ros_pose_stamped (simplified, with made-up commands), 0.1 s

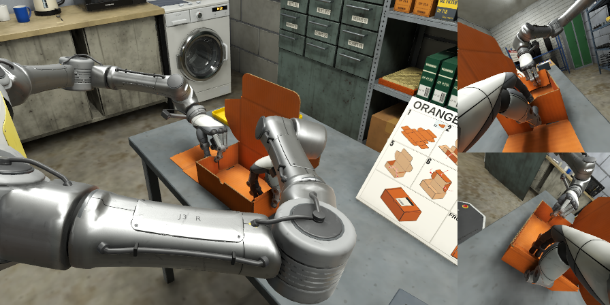R 611 -113 49, 1 -9 -100, -12 99 -9, 37, tips 15 26 133, 25 79 135, 7 80 135, -11 44 70. L 586 104 53, -14 -49 -86, -29 85 -44, 0, tips 19 -45 121, 19 -61 124, 7 -48 68, -11 -47 60. Base. Camera 155 -675 667, 44 71 -55, 84 -54 -3
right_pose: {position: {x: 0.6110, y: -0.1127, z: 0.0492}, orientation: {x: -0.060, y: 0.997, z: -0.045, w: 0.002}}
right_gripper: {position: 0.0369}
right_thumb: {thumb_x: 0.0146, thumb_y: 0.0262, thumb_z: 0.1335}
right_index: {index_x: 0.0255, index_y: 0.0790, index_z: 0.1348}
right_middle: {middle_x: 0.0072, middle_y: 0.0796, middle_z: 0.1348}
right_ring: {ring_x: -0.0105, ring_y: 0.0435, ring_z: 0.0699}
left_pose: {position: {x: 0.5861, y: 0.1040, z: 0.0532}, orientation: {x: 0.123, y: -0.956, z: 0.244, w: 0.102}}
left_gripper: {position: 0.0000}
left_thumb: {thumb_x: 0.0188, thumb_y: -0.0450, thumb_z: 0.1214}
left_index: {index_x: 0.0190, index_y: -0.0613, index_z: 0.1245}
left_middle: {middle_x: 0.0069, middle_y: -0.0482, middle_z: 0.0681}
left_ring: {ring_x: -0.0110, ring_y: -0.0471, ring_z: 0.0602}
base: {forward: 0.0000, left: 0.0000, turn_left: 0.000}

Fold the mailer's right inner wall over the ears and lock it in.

right_pose: {position: {x: 0.6120, y: -0.1162, z: 0.0477}, orientation: {x: -0.060, y: 0.997, z: -0.055, w: 0.002}}
right_gripper: {position: 0.0301}
right_thumb: {thumb_x: 0.0143, thumb_y: 0.0293, thumb_z: 0.1334}
right_index: {index_x: 0.0256, index_y: 0.0754, index_z: 0.1353}
right_middle: {middle_x: 0.0063, middle_y: 0.0763, middle_z: 0.1342}
right_ring: {ring_x: -0.0105, ring_y: 0.0435, ring_z: 0.0688}
left_pose: {position: {x: 0.5849, y: 0.1034, z: 0.0480}, orientation: {x: 0.124, y: -0.955, z: 0.247, w: 0.107}}
left_thumb: {thumb_x: 0.0169, thumb_y: -0.0603, thumb_z: 0.1164}
left_index: {index_x: 0.0250, index_y: -0.0355, index_z: 0.1038}
left_middle: {middle_x: 0.0069, middle_y: -0.0477, middle_z: 0.0686}
left_ring: {ring_x: -0.0108, ring_y: -0.0465, ring_z: 0.0604}
